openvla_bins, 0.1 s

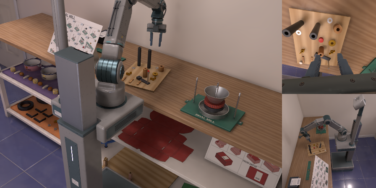R 88 -302 1853, -6 94 32, 98 12 -15, 40. Base. Camera 929, 4 -84 -53

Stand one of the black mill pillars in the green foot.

121 127 138 131 131 129 93 128 128 128
